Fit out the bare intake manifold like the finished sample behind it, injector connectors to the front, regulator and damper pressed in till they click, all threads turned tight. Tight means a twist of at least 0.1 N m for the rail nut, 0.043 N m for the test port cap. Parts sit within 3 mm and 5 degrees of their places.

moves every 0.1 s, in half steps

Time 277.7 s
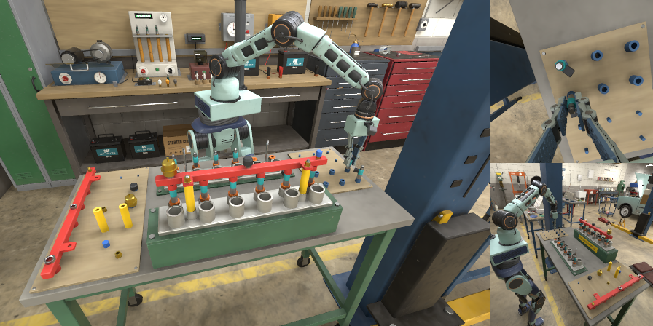C533 R607630459500600500404500474016e537520493

hold
hold
hold
hold
R500480500
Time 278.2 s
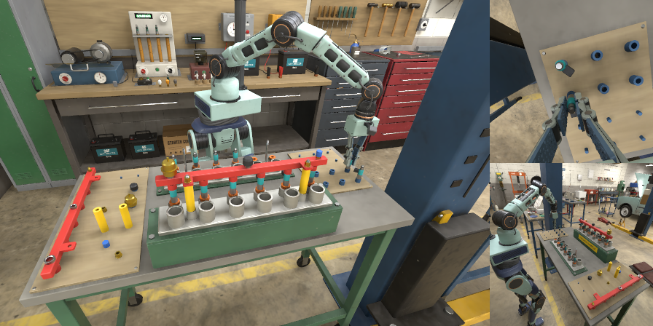C533 R607629459500600500404500474015e537520493

R500460500
R500452500
R493456501
R465466507
R432476513
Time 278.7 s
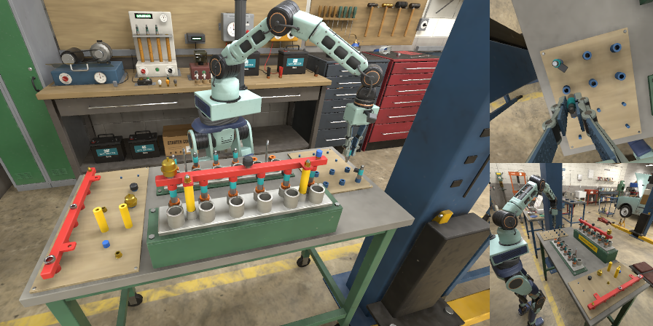C533 R604619460500600500404500474015e532512495

R409486517
R402490518
R398492521
R398494521
R398494521
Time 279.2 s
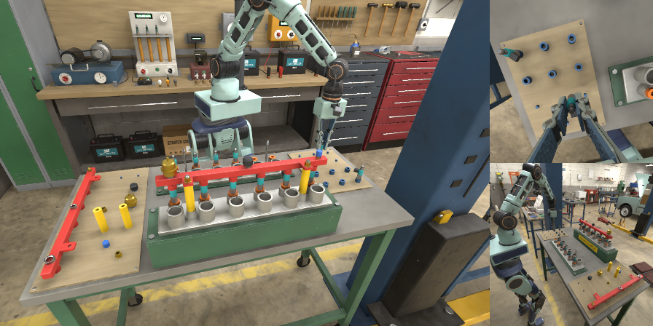C533 R575616466501600499404501474015e515495500

R401494520
R401492520e440462521
R402492518e441466523
R400494513
R400494506502500501500
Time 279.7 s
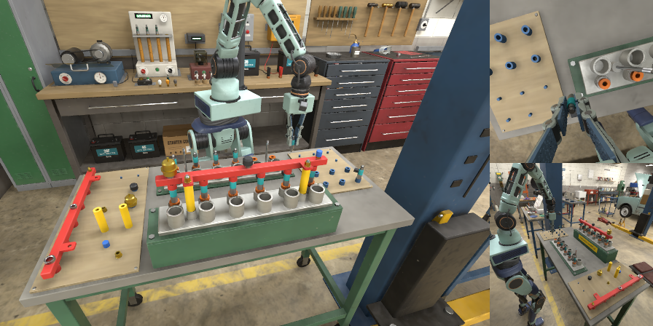C533 R547615471501600499404500473015e499484508

R403494488
R406494472
R406494466
R408494466
R418498468
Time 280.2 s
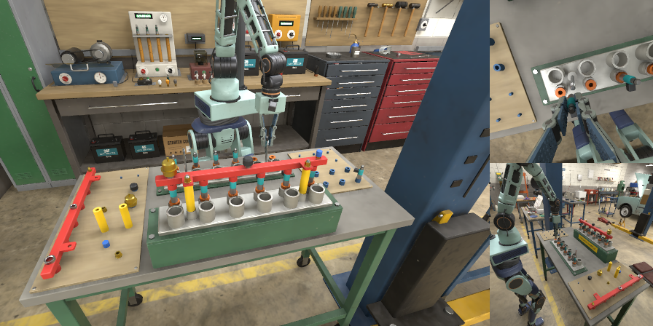C533 R521613464501600500404501473015e487480513

R429502473
R451510482
R474514489
R489512495
hold
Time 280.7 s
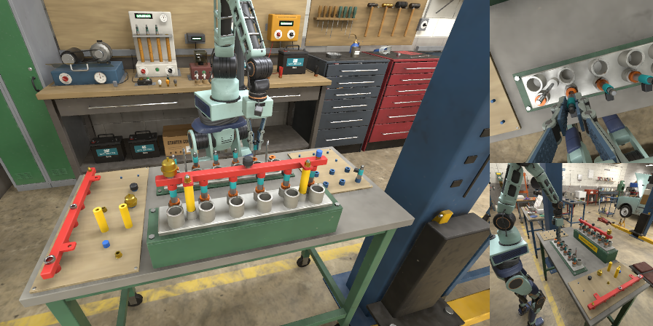C533 R512616460500600500404500474015e483480511

R500500500
hold
hold
R501504498
R501506498500502500500
R501508498
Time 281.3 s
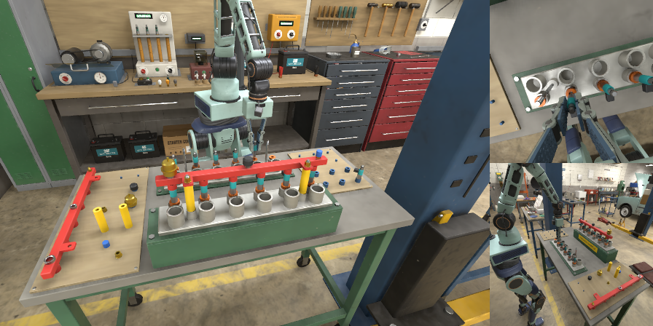C533 R512616460500600500403500474015e483481510

R500508500500502500500
R500510500
R502510501
R502508501
R500508500
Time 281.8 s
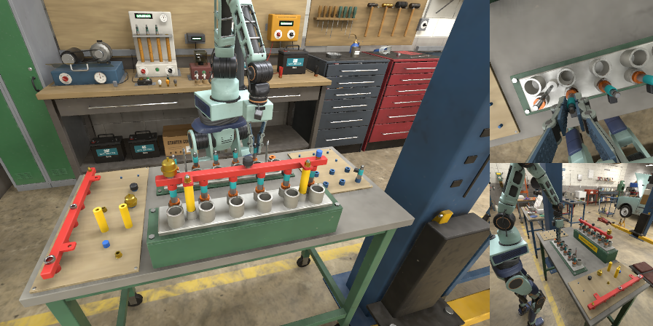C533 R512619460500600500403500475015e484482508

R500510500
R500510500
R500508500
R500508500500500500513
hold
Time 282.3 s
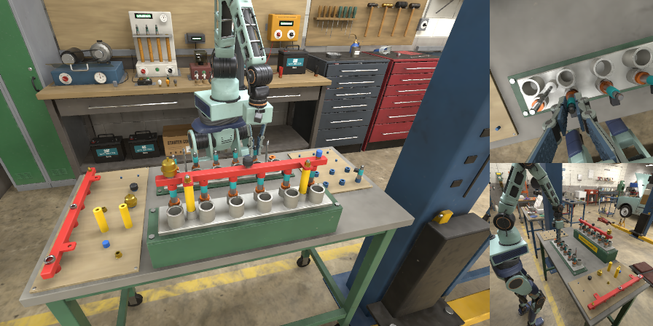C533 R512622460500600500403500475016e485483506

R500502500
hold
hold
hold
R500478500
R500454500
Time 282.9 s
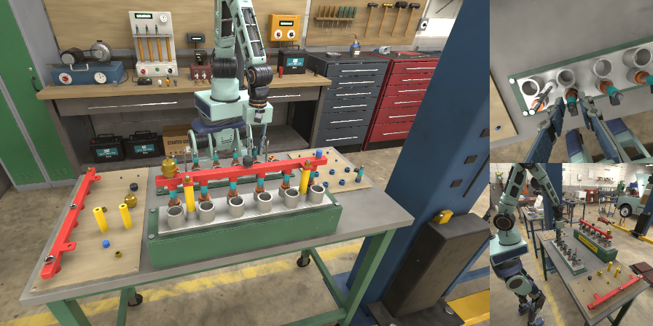C533 R512620460500600500403500475028e484482507

R500444500
R501444498500498500503
R510432496500492500500
R526420495502486501500
R556428490502482501500
